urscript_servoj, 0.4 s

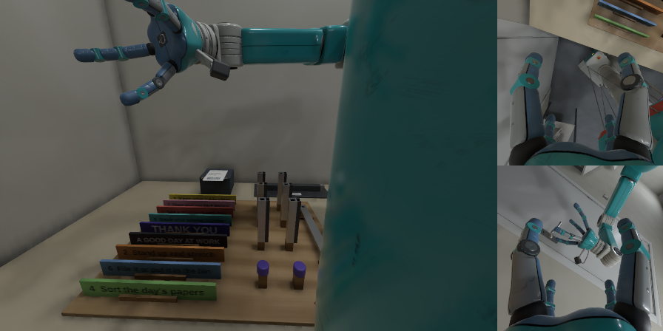R joints 55 94 -50 121 -1 44 105, 378 -196 402, 7 98 -16, 21 14 97, 126, tips 0 -73 123, 72 0 123, 0 72 123, -72 0 123. L joints 100 27 -65 87 -79 100 -8, 418 6 324, 0 0 -100, 0 -100 0, 126, tips 0 73 123, 73 0 123, 0 -73 123, -73 0 123. Torso joints 458. Base. Head -60 17. Camera 123 -81 316, 48 -83 -30, -87 -50 0
servoj([0.9514, 1.6421, -0.8742, 2.1163, -0.0182, 0.7631, 1.8345]) # right
rq_move(0) # right
set_thumb([0.000, -0.073, 0.123]) # right
set_index([0.072, 0.000, 0.123]) # right
set_middle([0.000, 0.072, 0.123]) # right
set_ring([-0.072, 0.000, 0.123]) # right
servoj([1.7495, 0.4743, -1.1378, 1.5166, -1.3748, 1.7386, -0.1378]) # left
rq_move(0) # left
set_thumb([0.000, 0.073, 0.123]) # left
set_index([0.073, 0.000, 0.123]) # left
set_middle([0.000, -0.073, 0.123]) # left
set_ring([-0.073, 0.000, 0.123]) # left
set_torso([0.458])
set_base([0.000, 0.000, 0.0000])
set_head([-1.0487, 0.3020])

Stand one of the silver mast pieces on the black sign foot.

servoj([0.8234, 1.6449, -0.9185, 2.1172, 0.4389, 0.2684, 1.6171]) # right
servoj([1.7434, 0.4744, -1.1415, 1.5215, -1.3796, 1.7326, -0.1364]) # left
set_torso([0.462])
set_base([0.000, 0.000, -0.0001])
